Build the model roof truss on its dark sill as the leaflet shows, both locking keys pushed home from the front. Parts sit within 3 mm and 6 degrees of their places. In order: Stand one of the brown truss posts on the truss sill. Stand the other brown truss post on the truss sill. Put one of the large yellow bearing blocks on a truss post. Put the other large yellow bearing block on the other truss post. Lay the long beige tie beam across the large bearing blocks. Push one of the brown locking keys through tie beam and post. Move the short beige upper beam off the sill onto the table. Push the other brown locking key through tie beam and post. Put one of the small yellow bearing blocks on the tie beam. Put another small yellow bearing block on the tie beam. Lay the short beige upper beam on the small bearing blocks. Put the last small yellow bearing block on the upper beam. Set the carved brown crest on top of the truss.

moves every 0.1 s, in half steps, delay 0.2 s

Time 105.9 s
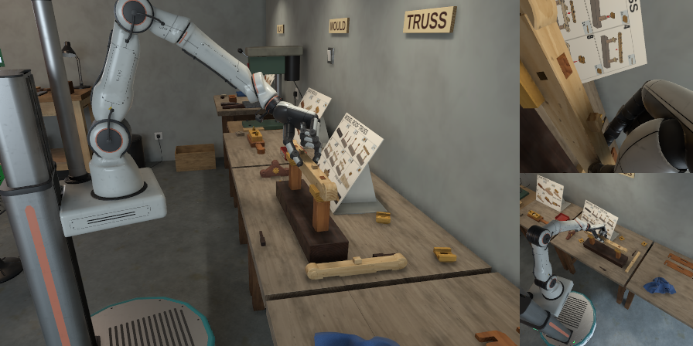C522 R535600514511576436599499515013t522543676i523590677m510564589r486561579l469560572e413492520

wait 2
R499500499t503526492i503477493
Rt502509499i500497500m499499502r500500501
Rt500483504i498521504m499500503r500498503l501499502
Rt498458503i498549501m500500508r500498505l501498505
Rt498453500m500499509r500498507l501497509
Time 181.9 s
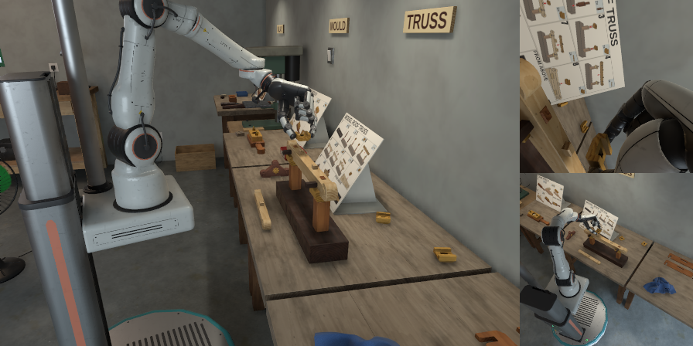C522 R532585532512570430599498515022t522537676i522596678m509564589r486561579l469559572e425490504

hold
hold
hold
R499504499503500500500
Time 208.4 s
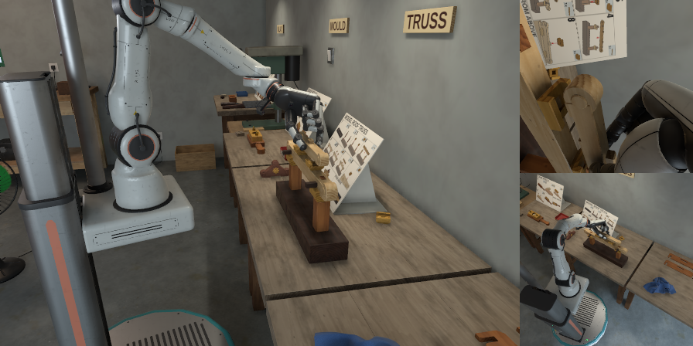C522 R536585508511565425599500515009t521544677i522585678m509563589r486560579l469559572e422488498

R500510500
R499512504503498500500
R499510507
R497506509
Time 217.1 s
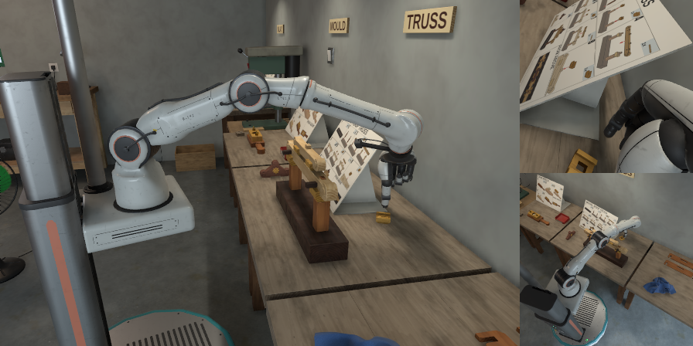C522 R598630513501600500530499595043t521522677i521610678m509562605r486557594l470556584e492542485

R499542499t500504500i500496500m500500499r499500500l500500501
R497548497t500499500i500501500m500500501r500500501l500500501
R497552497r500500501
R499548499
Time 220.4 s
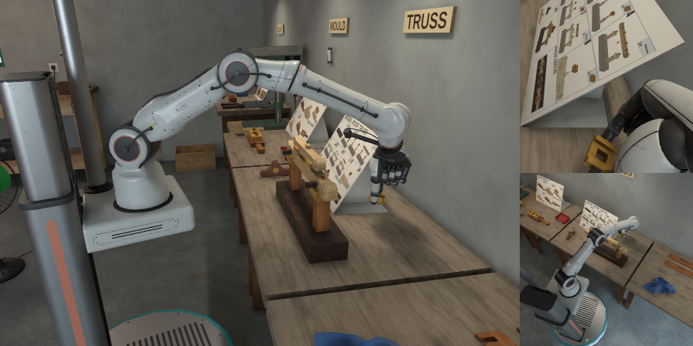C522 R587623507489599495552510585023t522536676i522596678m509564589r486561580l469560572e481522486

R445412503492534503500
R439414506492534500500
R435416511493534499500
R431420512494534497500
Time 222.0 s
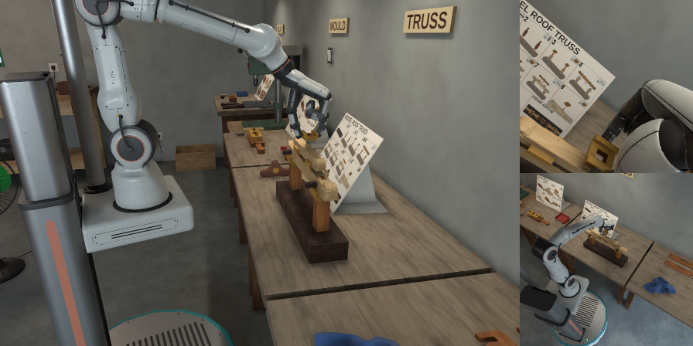C522 R535577513503600500599498515023t522536676i522596678m509564589r485561579l469560572e402488489

hold
hold
R500500497
hold
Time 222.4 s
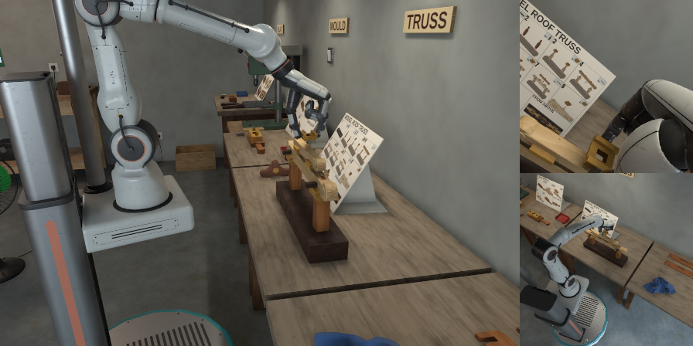C522 R535577513502600499599498515023t522536676i522596678m509564589r485561579l469560572e403488489

hold
hold
R500504500
R500508500
R499512499501500501500
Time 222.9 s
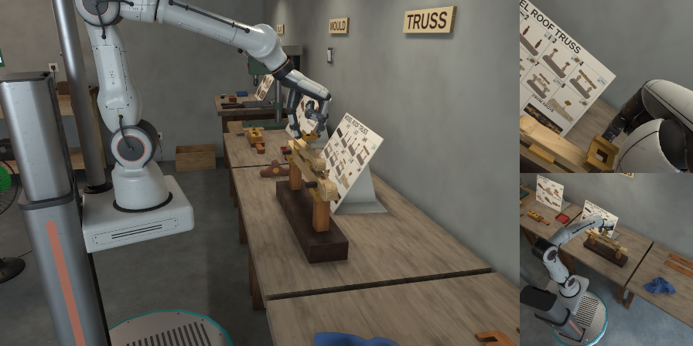C522 R535577513502600499599498515023t522536676i522596678m509564589r485561579l469560572e403488489

R499510499
R499508499
R500506500
R500506500
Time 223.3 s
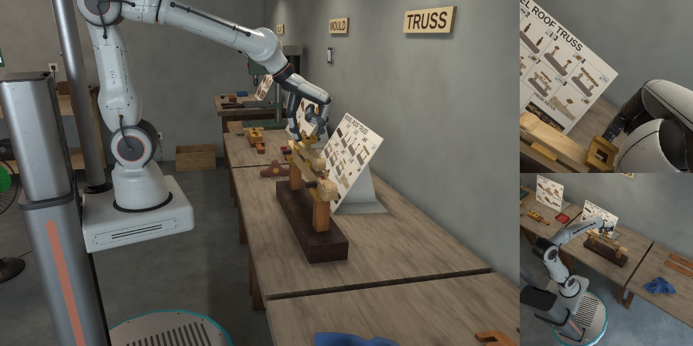C522 R535580513501600500599499515023t522536676i522596678m509564589r485561579l469560572e404488490

R499506499
R499506499
R499506499
R500508500
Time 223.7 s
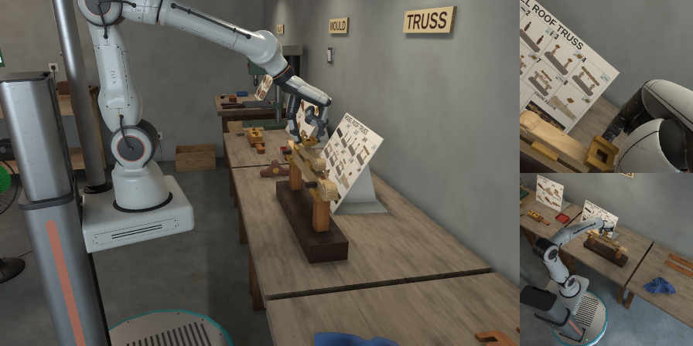C522 R535581513501600500599499515023t522536676i522596678m509564589r485561579l469560572e404488490

R500510500
R499510499
R499508499
hold
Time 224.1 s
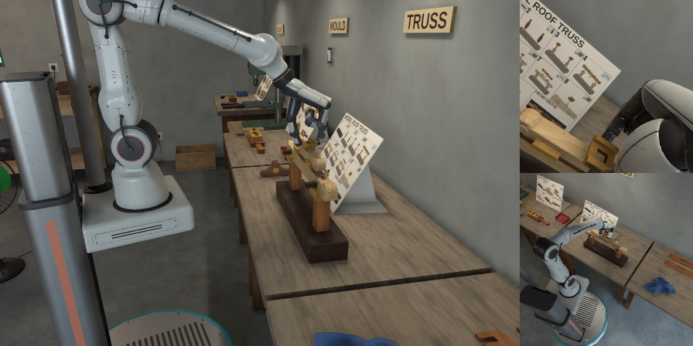C522 R535583513501600500599499515023t522536676i522596678m509564589r485561579l469560572e405488490

R500502500
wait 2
Rt500512498i501489498
Rt500504499i500496499
Rt500499500i500501500
Rt500499500i500501500
Rt500498500i500502500
Rt500498500i500502500
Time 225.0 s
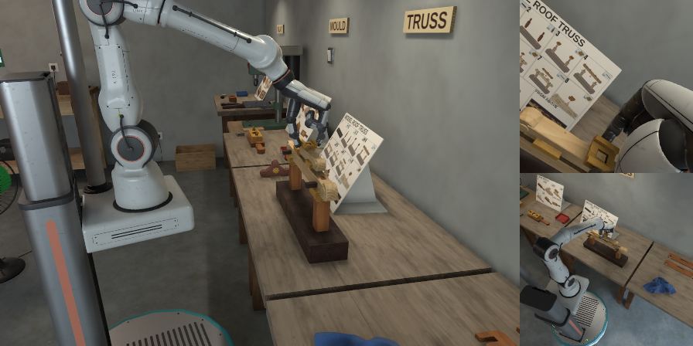C522 R535584513501600500599499515025t521534677i522597678m509564589r485561579l469560572e405488490

Rt500495500i500506500m500499502r500499502l500499502
Rt500492500i500508500m500499508l500500504
Ri500507500m500499508r500497508l500498505
Rm500500509r500498505l502497508
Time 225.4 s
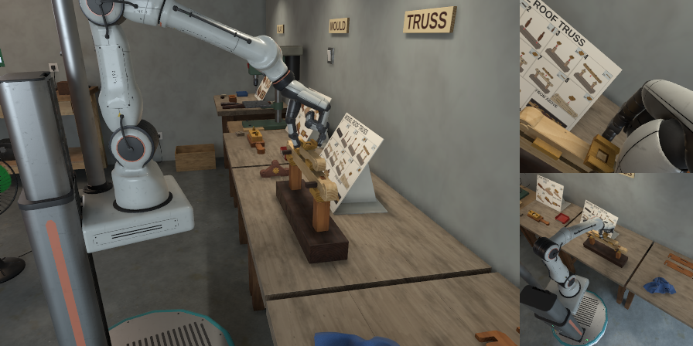C522 R535584513501600500599499515033t521529677i522604678m509563592r485560581l468559574e405488490

Rt500499500m500499508r501496506
Rm500499507r501498505l501500502
Rl500500503
Rr500500503
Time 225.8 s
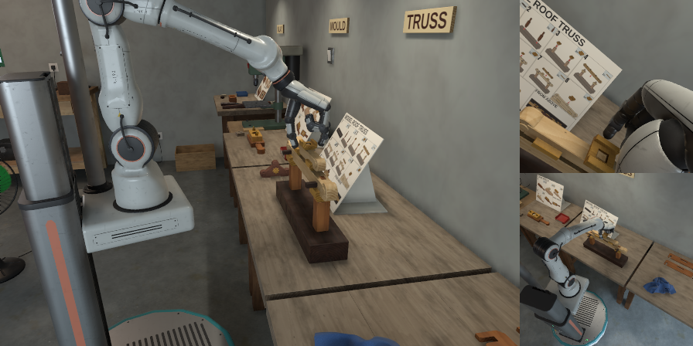C522 R535584513501600500599499515038t521525676i522607678m509562604r486556589l470556582e405488490

Rr499501502
Rr499501502l501499501
R499496499
R497480503499498499500
R495464509500494497500
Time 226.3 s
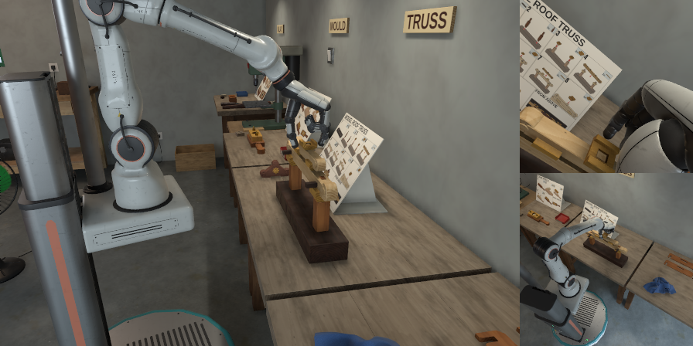C522 R535584513501600500599499515038t521525676i522607678m509562605r486557593l470556584e405488490

R487462529497486494500
R479472546493476490500
R472486559493470488500
R472498562493468488500
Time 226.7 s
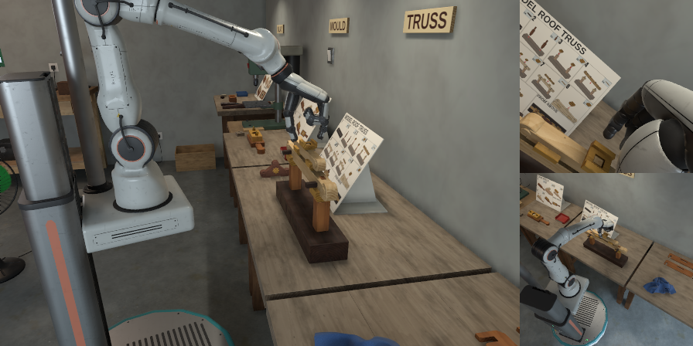C522 R534577517505600498597496523038t521525676i522607678m509562605r486557593l470555585e400488489

R471510563493466488500
R471514563494468486500
R470518565495468485500
R470518565495468485500
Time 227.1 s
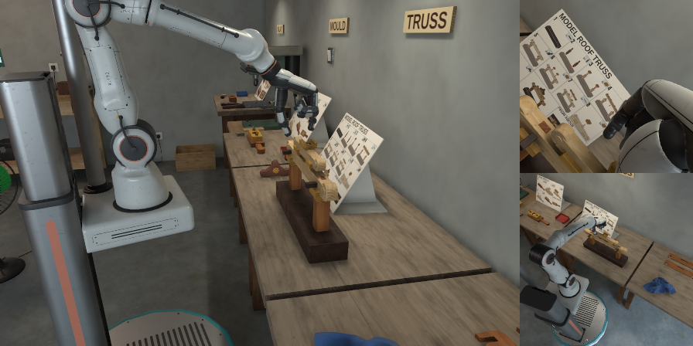C522 R528577530516599493588489546038t521525676i522607678m509562605r486557593l470555585e396489486

R468522566495468485500
R468526569495470485500
R470528568494470483500
R468530569494470483500
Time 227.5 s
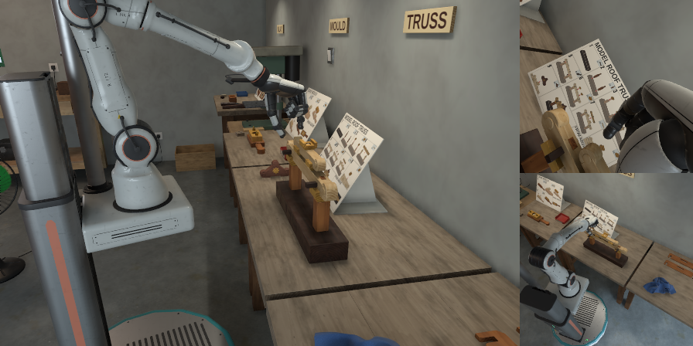C522 R523581543528596493575483564038t521525676i522607678m509562605r486557593l470555585e395489484

R466532572494470483500
R464532573492470485500
R464536576491470483500
R463536578492470482500
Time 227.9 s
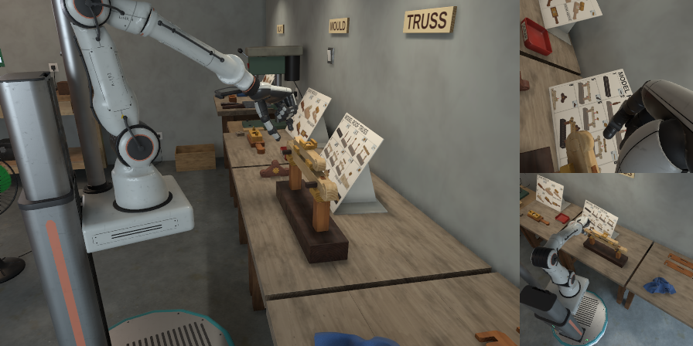C522 R518587557541591494557479580038t521525676i522607678m509562605r486557593l470555585e397489482

R462540579492472482500
R459540582491472480500
R460544581489472479500
R462546576489472479500
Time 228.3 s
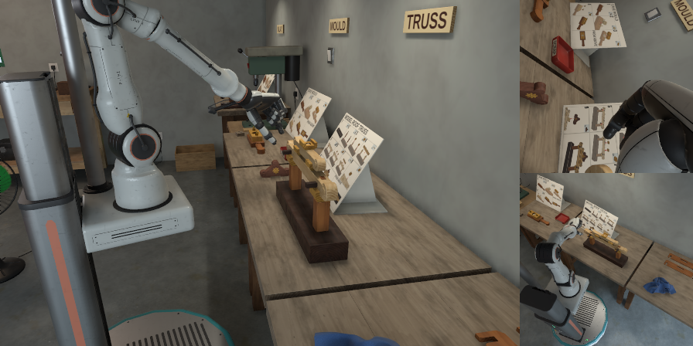C522 R512594573554584497536480591038t521525676i522607678m509562605r486557593l470555585e405488485

R464550576489472479500
R467550573491474478500
R467554573489476476500
R468560572489476476500
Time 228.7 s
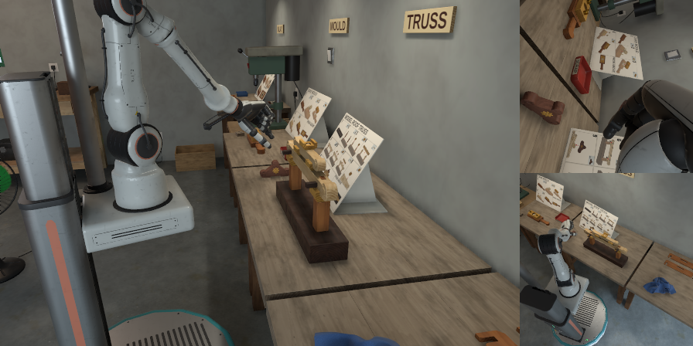C522 R505605591568573502512486598038t521525676i522607678m509562605r486557593l470555585e417488499

R473566570491478475500
R475572565492480473500
R479574557492482476500
R487572546494484480500
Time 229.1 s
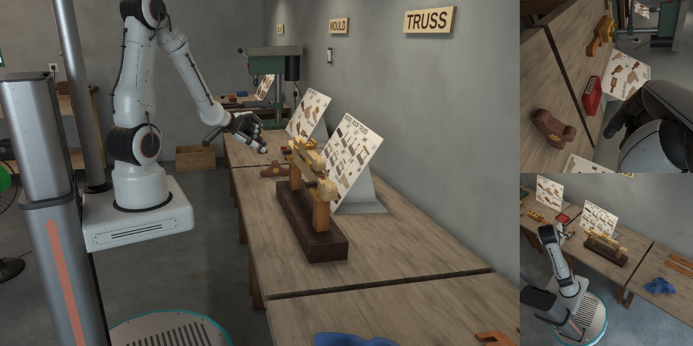C522 R499618607580559508495495600038t521525676i522607678m509562605r486557593l470555585e426494520

R501556528498490487500
R509540511501494496500
R509522503
hold
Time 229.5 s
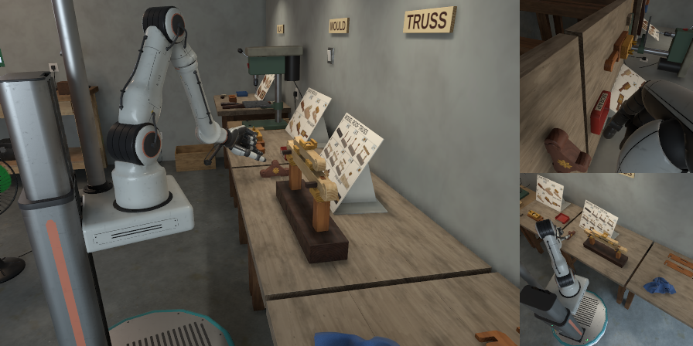C522 R498631616586549512486500599038t521525676i522607678m509562605r486557593l470555585e432502535

R499500499500498500500
hold
R501500499t500503500i500497500
R510506498t500506500i500495500
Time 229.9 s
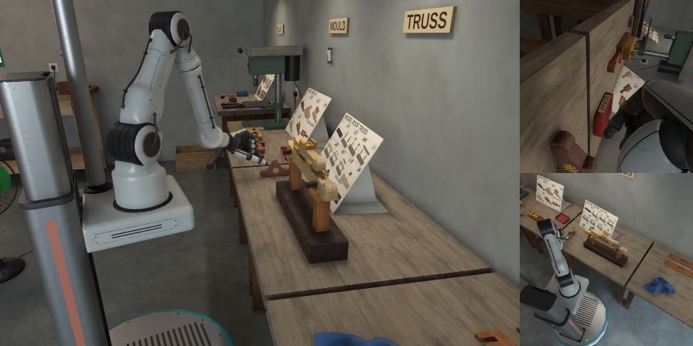C522 R499633617586549514484500599038t521525676i522607678m509562605r486557593l470555585e432503536

R521516501i500495500
R533528503t500505500i500495500
R540534504t500504500i500495500
R543536504t501501500i500498500
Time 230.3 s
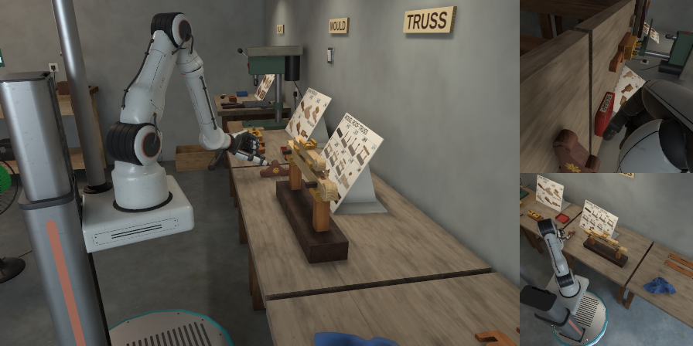C522 R502635617586549514484500599030t521531677i522602678m509562605r486557593l470555585e436506539

R535532503t501506499i501493499m500500498r500501498l500501498
R526524502t500501500i500498500m499500500r500500501l500501500
R517516499t500505499i500494499m500500499r500500499l500500499
R507506498t500499500i499502500m500500502r500500501l501499501
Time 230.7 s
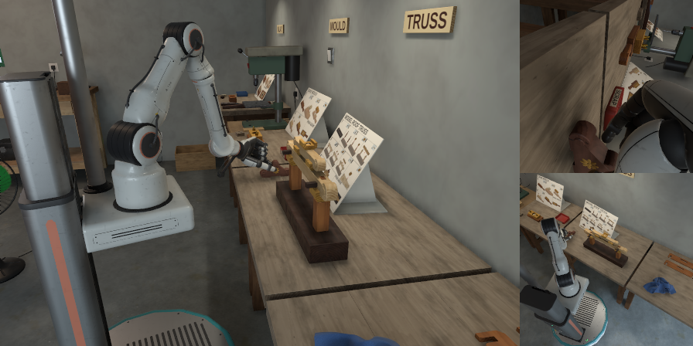C522 R510643619586550513485500599022t522536676i522596678m509562604r486557592l470556584e443512543

R501500499
hold
hold
hold
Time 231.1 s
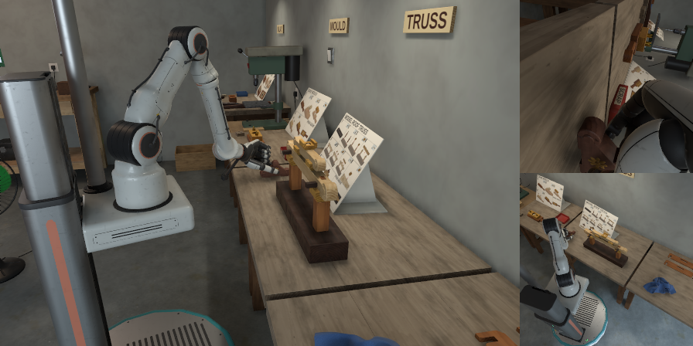C522 R512645619586549514484500599023t522535676i522598678m509562606r486557593l470555584e444513544

hold
hold
R500496497
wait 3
Rt500504500i500496500
Rt500510501i500490501
Rt499510500i500489500
